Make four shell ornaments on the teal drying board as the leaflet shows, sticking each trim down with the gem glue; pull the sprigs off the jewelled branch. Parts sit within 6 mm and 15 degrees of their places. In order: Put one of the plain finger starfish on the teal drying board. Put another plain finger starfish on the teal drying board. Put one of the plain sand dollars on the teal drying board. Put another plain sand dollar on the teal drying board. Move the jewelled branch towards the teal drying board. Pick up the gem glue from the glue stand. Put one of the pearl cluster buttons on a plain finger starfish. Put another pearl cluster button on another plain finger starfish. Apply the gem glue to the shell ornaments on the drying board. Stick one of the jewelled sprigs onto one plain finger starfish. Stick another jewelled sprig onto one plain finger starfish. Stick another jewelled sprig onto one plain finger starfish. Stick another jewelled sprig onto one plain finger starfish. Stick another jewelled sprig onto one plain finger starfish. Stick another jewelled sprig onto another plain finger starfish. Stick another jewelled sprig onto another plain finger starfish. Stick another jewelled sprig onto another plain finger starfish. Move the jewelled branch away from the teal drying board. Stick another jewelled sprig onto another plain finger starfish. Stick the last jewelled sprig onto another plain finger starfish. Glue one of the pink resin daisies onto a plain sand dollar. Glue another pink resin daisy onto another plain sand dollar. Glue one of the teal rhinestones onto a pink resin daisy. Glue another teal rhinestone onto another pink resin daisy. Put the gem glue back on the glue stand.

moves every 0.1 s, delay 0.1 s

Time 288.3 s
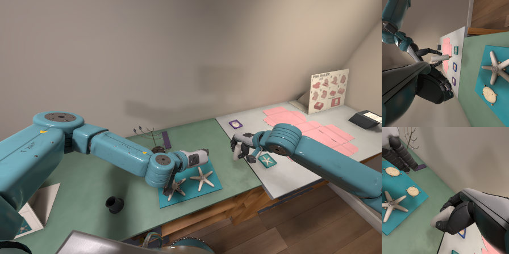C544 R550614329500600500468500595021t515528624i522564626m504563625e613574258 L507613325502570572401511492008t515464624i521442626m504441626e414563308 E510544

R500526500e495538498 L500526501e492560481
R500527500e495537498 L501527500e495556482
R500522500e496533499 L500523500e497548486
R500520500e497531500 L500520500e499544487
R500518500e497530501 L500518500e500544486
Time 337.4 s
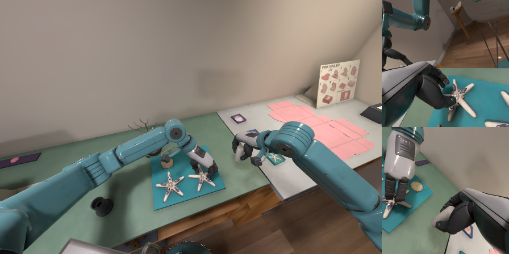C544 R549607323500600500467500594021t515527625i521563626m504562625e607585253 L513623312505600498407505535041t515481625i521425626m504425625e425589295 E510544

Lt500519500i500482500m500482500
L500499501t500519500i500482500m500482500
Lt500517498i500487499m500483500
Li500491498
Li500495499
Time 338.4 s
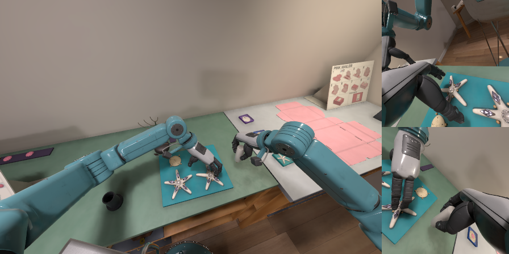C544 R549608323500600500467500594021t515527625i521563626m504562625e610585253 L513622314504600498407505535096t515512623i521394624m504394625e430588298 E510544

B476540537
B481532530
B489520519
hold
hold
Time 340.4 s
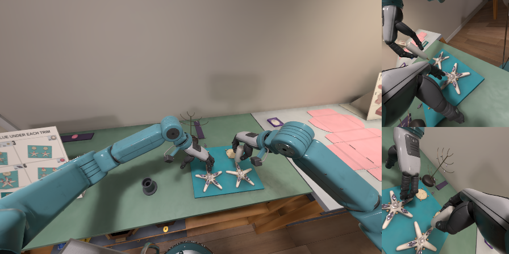C544 R549607323500600500467500594021t515527625i521563626m504562625e607585253 L505623317489599492401489495096t515512623i521394624m504394625e422588295 E510544

L475494507498470507500
L476494508499469505500
L478494508500469504500
L480494509500469503500
L483496510501469502500
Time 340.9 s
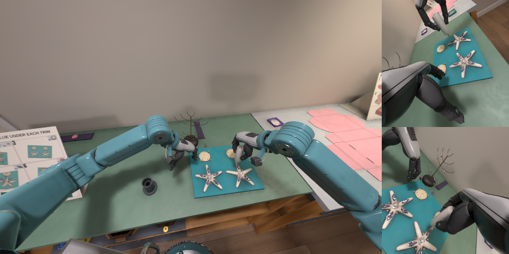C544 R549607323500600500467500594021t515527625i521563626m504562625e607585253 L491620321488598482425479438096t515512623i521394624m504394625e413588292 E510544

L486497511502469500500
L489498511503470499500
L492499512503470498500
L496500513504469497500
L499502514505469497500
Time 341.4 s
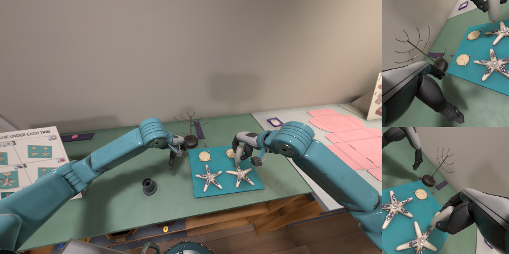C544 R549607323500600500467500594021t515527625i521563626m504562625e607585253 L486619327500598482466483408096t515512623i521394624m504394625e412590289 E510544

L502504514506470496500
L505505514507471495500
L508506515508471494500
L510507515509471493500
L511507515509471493500
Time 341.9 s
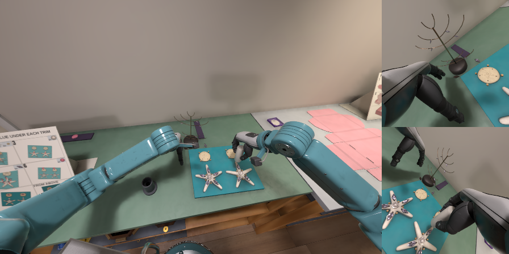C544 R549607323500600500467500594021t515527625i521563626m504562625e607585254 L489621336515599499520496402096t515512623i521394624m504394625e421597286 E510544

L512507514510472492500e526510494
L512507514512473492500e526509494
L511506513513473491500e528509492
L511505511513473491500e529508491
L510503510514474491500e528506492
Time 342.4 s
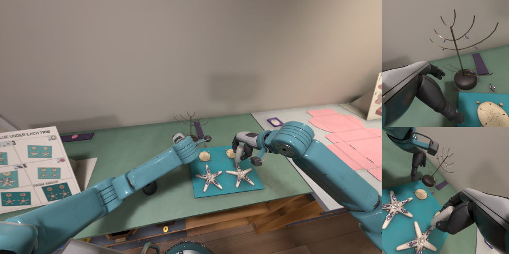C544 R549607322500600500467500594021t515527625i521563626m504562625e607585253 L495625344524593529567506426096t515512623i521394624m504394625e436603282 E510544

L508501509515475490500e527505492
L505499506516476490500e524504491
L502498504515478491500e521502492
L500499505513482493500
Rt502509498i500495499 L498502508510487495500
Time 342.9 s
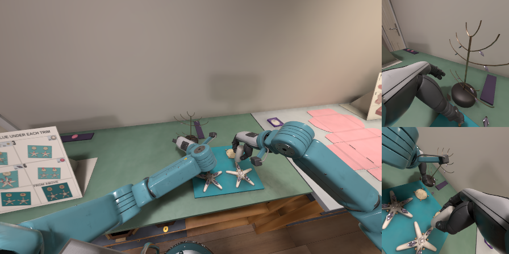C544 R549607323500600500467500594021t515527625i521563626m504562625e607585254 L498624349519576562593507464096t515512623i521394624m504394625e450605277 E510544

L499506509506493497500
L501508509
L502506507
L501503504
hold
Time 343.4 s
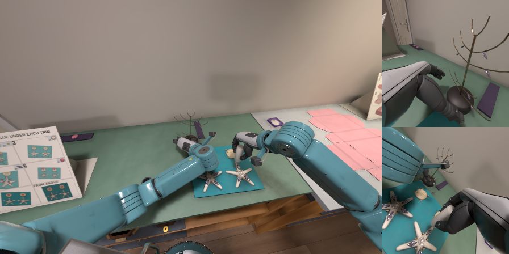C544 R549607323500600500467500594021t516528625i521564626m504563625e607585253 L498627354515571569596506473096t515512623i521394624m504394625e454604277 E510544

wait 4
Rt500508498
hold
L500502502
L501506506
L502511510500500499500
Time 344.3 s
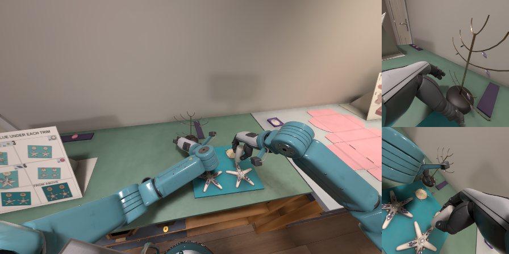C544 R549607323500600500467500594021t515528624i521564626m504563625e607585254 L498627355516571569596506473096t515512623i521394624m504394625e455604277 E510544

L503516515e504492511
L504518518e504488517
L503517517e505488516
L503515514e506490513
L503510510e506491510
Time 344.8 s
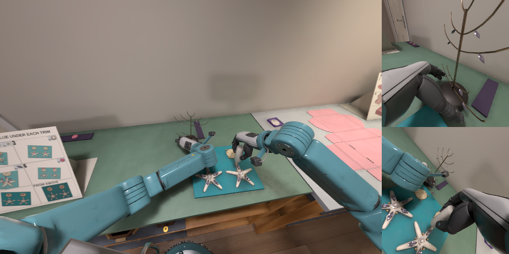C544 R549607323500600500467500594021t515528624i521564626m504563625e607585253 L500636363516571569596505473096t515512623i521394624m504394625e457599284 E510544

L502507507e504494506
hold
hold
Lm499500500
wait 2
Lt500490501i500510502m499505500
Lt500485502i500515502m499510500
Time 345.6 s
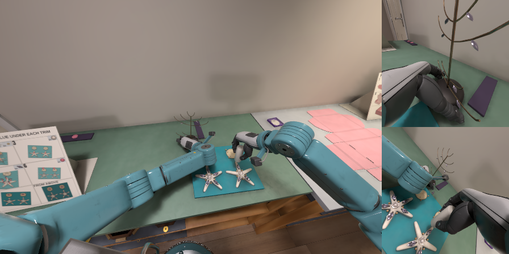C544 R549607323500600500467500594021t515528624i521564626m504563625e607585254 L501638365516571569596505473096t515511623i521394624m505393625e458597286 E510544

Lt500484501i500516501m499512500
Lt500491500i501512500m499513500
Lt500501500i501504500m499513500
Lt500495501m499504501
Lt501480501i500511501m499502501
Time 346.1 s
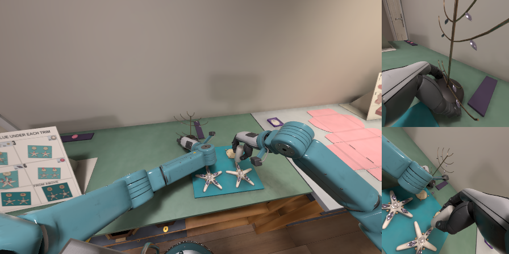C544 R549607323500600500467500594021t515528624i521564626m504563625e607585254 L501638365516571569596505473079t515501624i521409625m505405625e458597285 E510544

Lt502464498i500519500m499504501
Lt502459495i500524498m499509500
L499501501t502462495i499525498m499510500
Li499526498m499511500
Lt502464496
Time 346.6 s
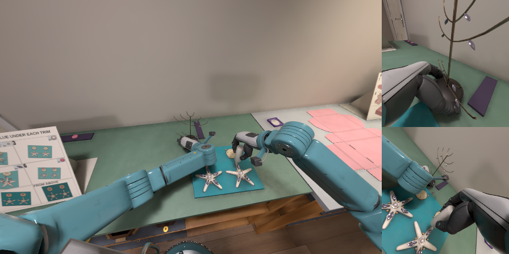C544 R549607323500600500467500594021t515528624i521564626m504563625e607585254 L501638365516571569596505473076t515498624i521409625m505405625e459597286 E510544

hold
L499499501
L499495501
L497492502500501500500e492498506
L493490504500505500500
L490490506500509499500t506463496
L488492506501513499500
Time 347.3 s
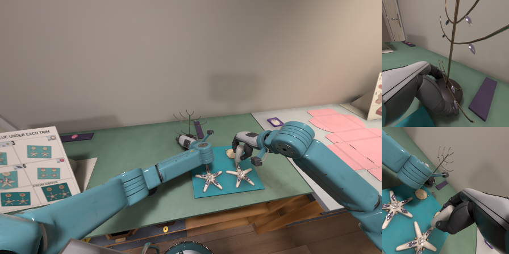C544 R549607322500600500467500594021t515528624i521564626m504563625e607585253 L499636366519571568595505468076t511497624i520409625m504405625e455597287 E510544

L487492506501515500500
L486494505500515500500
L486495506500515500500
L486497507500516500500t508463496
L486497507500516500500e466492503
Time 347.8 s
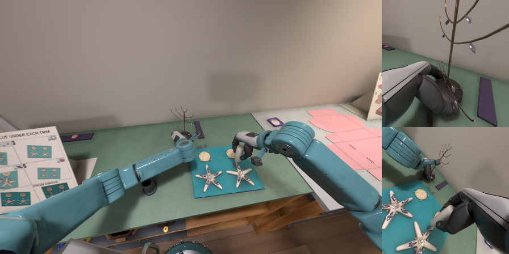C544 R549607322500600500467500594021t515528624i521564626m504563625e607585253 L492635370539571559581504441076t512498624i520409625m504405625e433598287 E510544

L486497507500515500500e467490503
L486496507501515500500e469490502
L486496507501516499500e471489501
L486496507500516499500e473487502
L486496507500515500500e475486503
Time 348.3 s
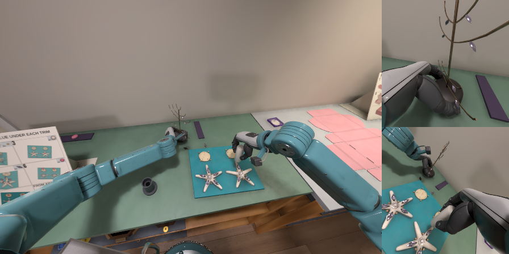C544 R549607322500600500467500594021t515528624i521564626m504563625e607585253 L486635373553570547562505422076t514498624i520409625m504405625e419594288 E510544

L486497507500515500500e477485504
L485497507500515500500e479484504
L485496508500515500500e482482505
L487496507500515500500e485481507
L488496507501513500500e488482508
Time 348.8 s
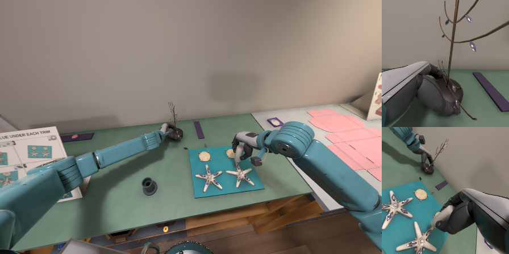C544 R549608323500600500467500594021t515528624i521564626m504563625e607585253 L479635377564571529538504407076t514498624i520409625m504405625e408586290 E510544

L489497505500509500500e492486507
L492498504500505499500e496491505
L496497502e498495503
Le499498502
hold
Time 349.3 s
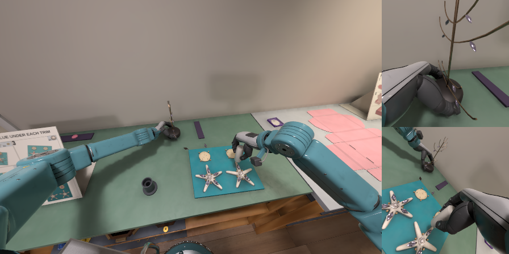C544 R549608322500600500467500594021t515528624i521564626m504563625e607585253 L476635379568570522526504404076t514498624i520409625m504405625e405580293 E510544

L499497499500500501500
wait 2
L500497499
hold
L501497499
hold
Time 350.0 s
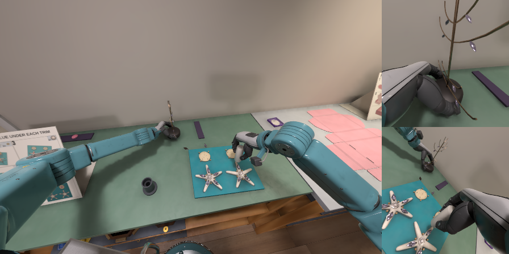C544 R549607322500600500467500594021t515528624i521564626m504563625e607585253 L476635379567571522526505404076t514498624i520409625m504405625e405580293 E510544

hold
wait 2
L500499499
L500502498501501500500
L499503498
L499503499
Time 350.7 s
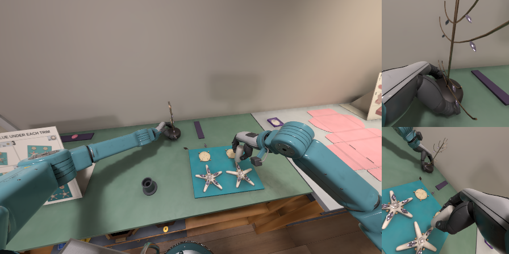C544 R549608322500600500467500594021t515528624i521564626m504563625e607585253 L476637378568571521525505403076t514498624i520409625m504405625e405581292 E510544

L499502500
L499502499
L499502500
L499504499
L500506499
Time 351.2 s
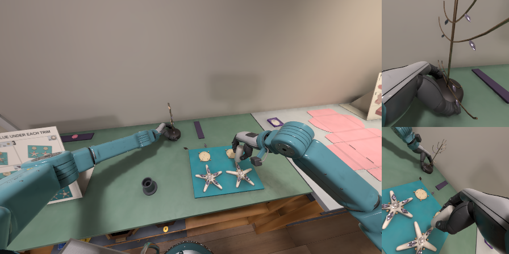C544 R549607323500600500467500594021t515528624i521564626m504563625e607585254 L476638379568570522525506403076t515498624i520409625m505406625e406582292 E510544

L500497499
hold
hold
hold
hold
hold
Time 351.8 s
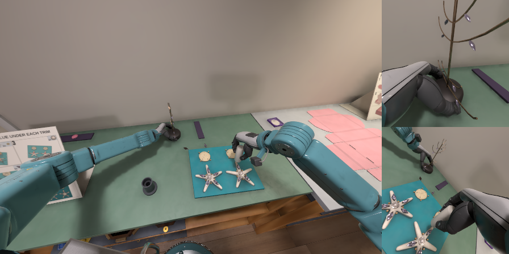C544 R549607322500600500467500594021t515528624i521564626m504563625e607585253 L476638379568570522525505403076t515498624i520409625m505405625e406582292 E510544

L499497499
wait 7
L500499499t503474499i499519500m500507500
Lt501492500i500505500m500502500
Lt500501500i500499500m500499500
Lt500501500i501499500m500499500
Lt500501500i501498500m500498500
Lt500501500i501498500m500498500
L500500500t501507500i501494500m500494500
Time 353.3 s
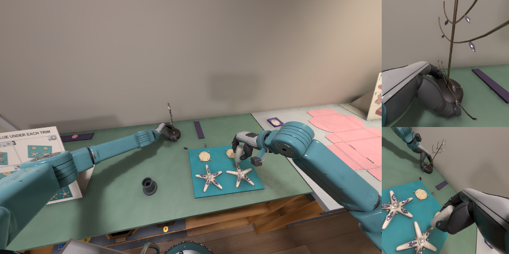C544 R549607323500600500467500594021t515528624i521564626m504563625e607585253 L476638379568570522525505403081t514501624i520406625m504403625e406582292 E510544

Lt501511499i501491500m500491500
Lt501510499i502490499
Li502491498
Li503493497
hold
Rt499507498i500493498
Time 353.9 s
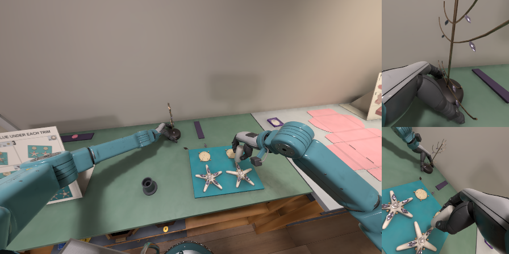C544 R549608323500600500467500594021t515528624i521564626m504563625e607585253 L476638379568570522526505403096t515512623i521393624m504394625e406582292 E510544

hold
hold
hold
Rt502508499i499495499 Li502497498
hold
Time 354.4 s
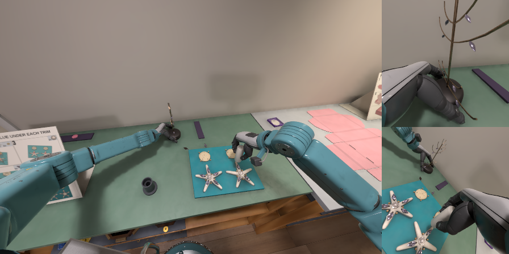C544 R549607323500600500467500594021t514527624i522563626m504563625e607585253 L476638379568570522526505403096t516513623i521394624m504394625e406582292 E510544

hold
hold
Li501497499
hold
hold
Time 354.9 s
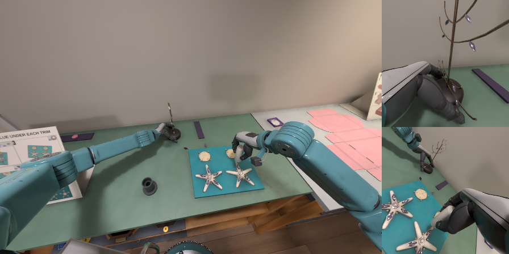C544 R549607323500600500467500594021t515527625i521564626m504563625e607585253 L476638379568570522525505403096t516513623i522393624m504394625e406582292 E510544

hold
Li501500500
hold
Li500501500
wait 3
Li501500500
hold
Li501501500
Li501502500
Li501503501
Li500504501
Li500505502
Li500506502
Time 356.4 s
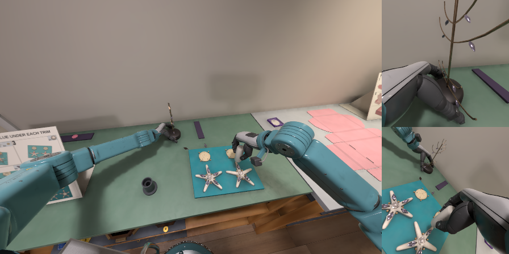C544 R549607323500600500467500594021t515527625i521564626m504563625e607585253 L476638379568570522525505403096t515513623i521397624m504394625e406582292 E510544

Li500506502
Li500506501
hold
Li501503501
Li501503501
hold
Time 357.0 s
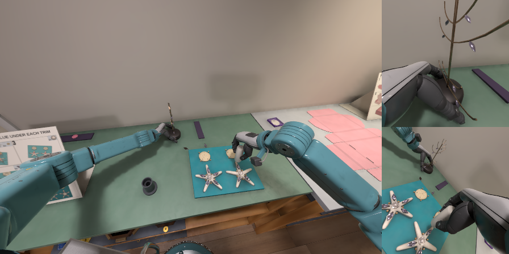C544 R549607323500600500467500594021t515527625i521564626m504563625e607585253 L476638379568570522525505403096t516513623i520405626m504394625e406582292 E510544

Li501501500
Li501499500
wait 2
Rt502508498i499494498 Li501499500
hold
Li501499499
Li501499499
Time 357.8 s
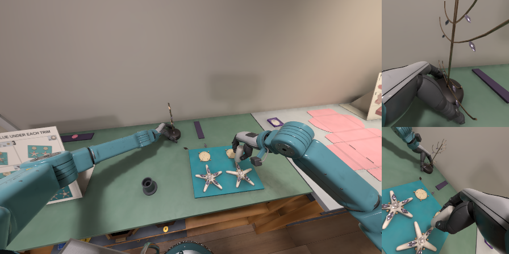C544 R549607323500600500467500594021t516527625i521564626m504563625e607585253 L476638379568570522526505403096t515513623i521403626m504394625e406582292 E510544

Li501498499
hold
Li501499500
Li501500500
Li501501501
Li501502501
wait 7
Li501500500
hold
hold
Rt500508498
Li501500500
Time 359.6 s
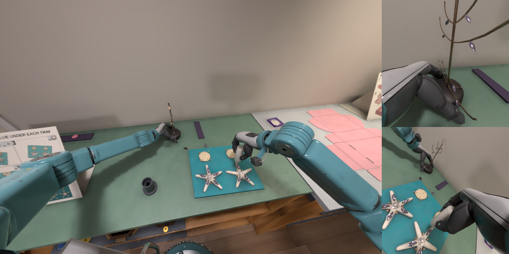C544 R549607323500600500467500594021t516527625i521564626m504563625e607585253 L476638379568570522526505403096t515513623i521403626m504394625e406582292 E510544

hold
hold
hold
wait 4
L495494498
L489488496
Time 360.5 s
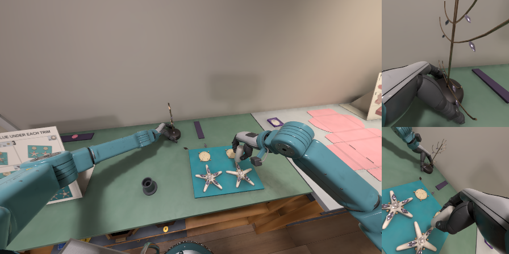C544 R549607323500600500467500594021t515527625i521564626m504563625e607585253 L476638378568570521525505403096t515513623i521402626m504394625e406582292 E510544

L482481494
L477476492500500500500
L475474492i500496499
L477476492i499493498
L480480494i499493498
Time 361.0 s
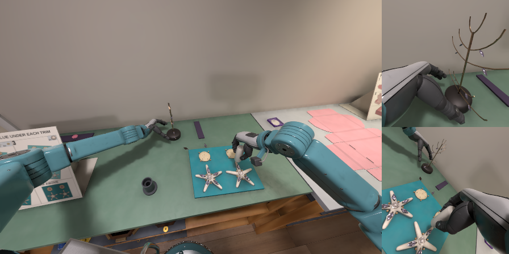C544 R549607323500600500467500594021t515527625i521564626m504563625e607585253 L464625375567571522526505404096t515513623i522399625m504394625e392572288 E510544

L485484495
L492491497
Li500499500
L500500500
hold
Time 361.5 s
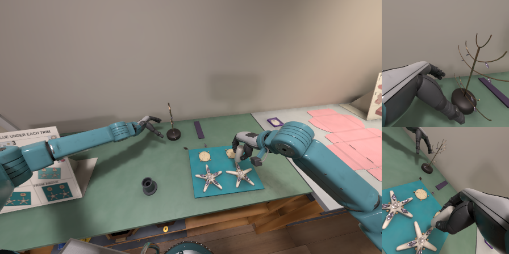C544 R549608323500600500467500594021t515527625i521564626m504563625e607585253 L459621373568570522525505403096t515513623i521394624m504394625e388568286 E510544

hold
hold
L499500501
L498500501
hold
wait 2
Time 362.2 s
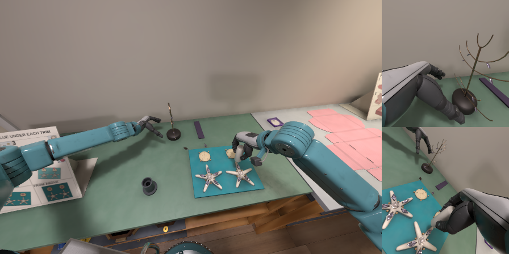C544 R549607323500600500467500594021t515527625i521564626m504563625e607585253 L459621374568570522525505403096t515513623i521394624m504394625e388568286 E510544

Lm500501500
Li499500500m500515500
Li497500500m500541488
Li495500500m501555465
Lm502544452
Li497500500m502521462
Lm501506482
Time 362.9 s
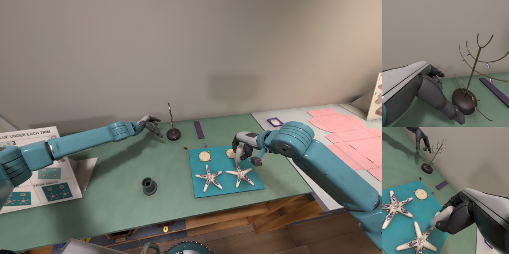C544 R549607323500600500467500594021t515527625i521564626m504563625e607585253 L459621374568570522525505403073t515513623i516396624m506454585e388568286 E510544

Lm500501494
hold
L499496500t500495501i500505501m500500499
L497489501t500489502i500511502
L493479501t500488501i500515500
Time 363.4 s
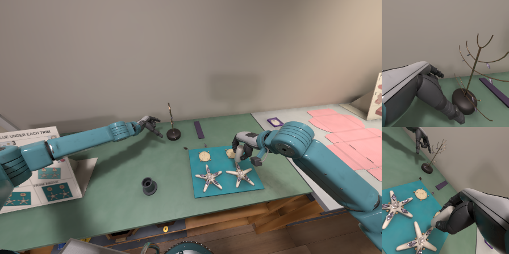C544 R549607323500600500467500594021t515527625i521564626m504563625e607585253 L459620374568570522525505403068t515510624i515398625m506456574e387567286 E510544

L489470502t500489500i500513495
L487460502t500490494i500511489e487471498
L484452503t500489488i501512484
L482446503t500488483i501510487
L481443503t500490487i501510493
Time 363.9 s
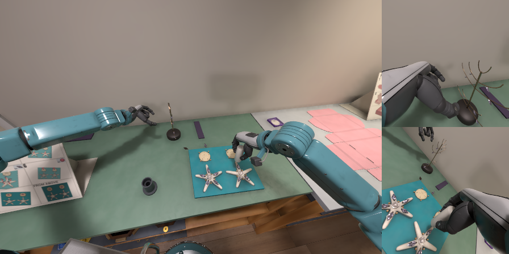C544 R549607322500600500467500594021t515527625i521564626m504563625e607585253 L452599375568570522526505404036t516490617i516421612m506456574e380553284 E510544

L481443503t501489492i501509498
L482444503t501490497i501505500
L483447503t501495499i501505500
L484452503
L487459502
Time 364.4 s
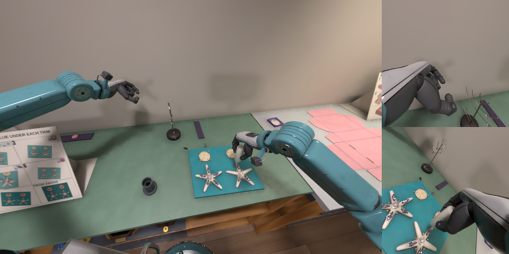C544 R549607323500600500467500594021t515527625i521564626m504563625e607585254 L442569377567571522525505403018t517477606i517432608m506456574e377543281 E510544

L489465502
L491472502t500498500e500490500
L493480501
L496488501t500497500
L498495501t500500499i500502500
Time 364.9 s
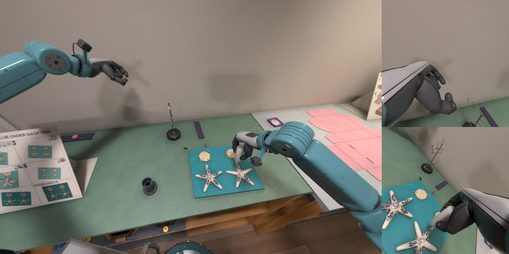C544 R549608323500600500467500594021t515527625i521564626m504563625e607585253 L437555378567571521525505403016t517475606i518433608m506456574e377539281 E510544

Lt500497499i500505498m500500498
L500500500t500499500i500501500m500501500
Lt500496500i500503499m500500499
Lt500500501i499497501m500500501 B501497500
B502490502
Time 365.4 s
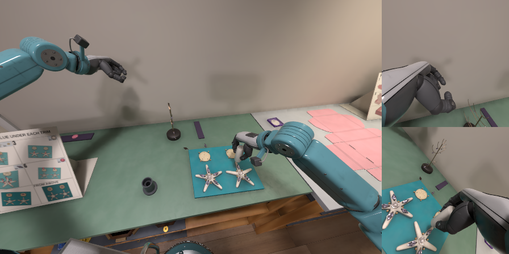C544 R549608323500600500467500594021t515527625i521564626m504563625e607585253 L437553378568571521525505403011t517473606i518436607m506457573e377539281 E510544

B504479504
B506467505
B509458506
B511450508
B512444509
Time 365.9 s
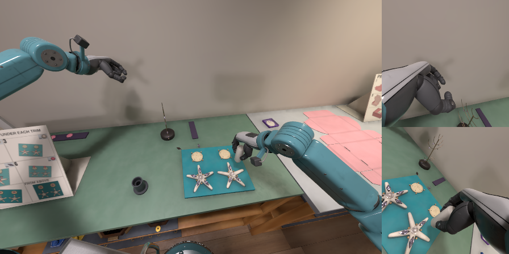C544 R549607323500600500467500594021t515527625i521564626m504563625e607585254 L437554378568570521525505403013t517473607i517433608m506457574e377539281 E510544

B512440510
B513439510
B513439510
B512441510
B511444510
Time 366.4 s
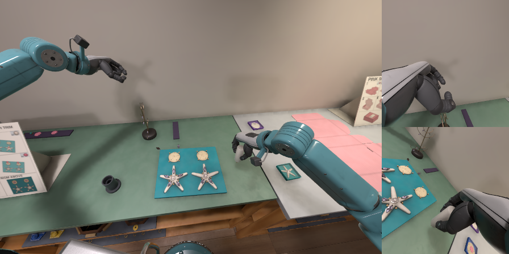C544 R549608323500600500467500594021t515527625i521564626m504563625e610585254 L437554378567571521525505403013t517473607i517433608m506457574e380539280 E510544

B510450508
B509458507
B507468505
B505478504
B503488502
